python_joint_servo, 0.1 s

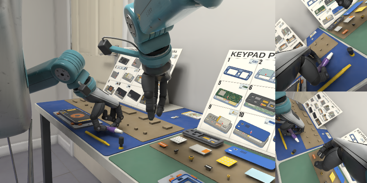R joints 44 73 -65 137 -141 53 -138, 372 -227 111, 0 0 -100, 87 49 0, 19, tips 15 30 124, 23 64 125, 6 64 125. L joints 18 0 -63 104 -23 -91 63, 355 -50 11, 2 -4 -100, -100 -4 -2, 7, tips 21 -31 106, 18 -61 108, 6 -45 62. Torso joints 336. Base. Camera 33 -585 252, 62 77 -19, 78 -62 4
right.servo_j([0.773, 1.279, -1.129, 2.388, -2.469, 0.927, -2.404])
right.gripper.move(0.019)
right.move_thumb(0.015, 0.030, 0.124)
right.move_index(0.023, 0.064, 0.125)
right.move_middle(0.006, 0.064, 0.125)
left.servo_j([0.306, -0.001, -1.097, 1.815, -0.406, -1.588, 1.097])
left.gripper.move(0.007)
left.move_thumb(0.021, -0.031, 0.106)
left.move_index(0.018, -0.061, 0.108)
left.move_middle(0.006, -0.045, 0.062)
torso.move(0.336)
base.move(0.000, 0.000, 0.000)

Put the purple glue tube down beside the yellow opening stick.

right.servo_j([0.773, 1.279, -1.130, 2.388, -2.468, 0.928, -2.405])
right.move_middle(0.007, 0.064, 0.125)
left.gripper.move(0.000)
left.move_thumb(0.020, -0.042, 0.101)
left.move_index(0.020, -0.047, 0.100)
